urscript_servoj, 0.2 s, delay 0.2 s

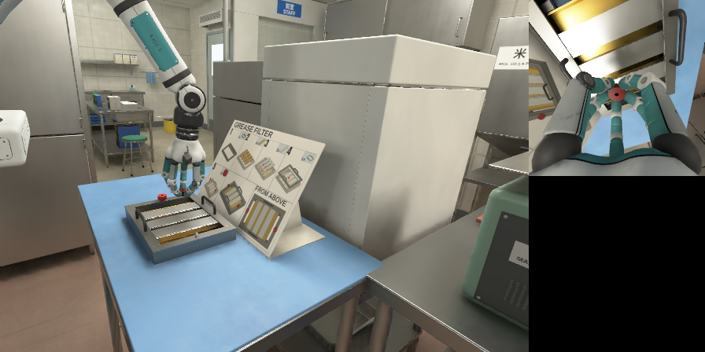R joints 14 33 115 1 38 -121, 491 -106 98, -11 4 -99, -27 96 7, 21, tips 0 -19 145, 18 -6 145, 10 15 145, -11 14 145, -18 -6 145. Torso joints 782. Base. Camera 221 -859 408, 56 77 -32, 82 -58 4
servoj([0.2499, 0.5819, 2.0077, 0.0207, 0.6663, -2.1160])
rq_move(221)
set_thumb([0.000, -0.019, 0.145])
set_index([0.018, -0.006, 0.145])
set_middle([0.010, 0.015, 0.145])
set_ring([-0.011, 0.014, 0.145])
set_little([-0.018, -0.006, 0.145])
set_torso([0.782])
set_base([0.000, 0.000, 0.0000])

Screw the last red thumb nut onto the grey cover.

servoj([0.4993, 0.5957, 2.0086, 0.0028, 0.5667, -2.7089])
rq_move(244)
set_thumb([0.000, -0.011, 0.141])
set_index([0.007, -0.001, 0.139])
set_middle([0.003, 0.004, 0.139])
set_ring([-0.004, 0.005, 0.139])
set_little([-0.005, -0.002, 0.139])
set_base([0.000, 0.000, 0.0001])
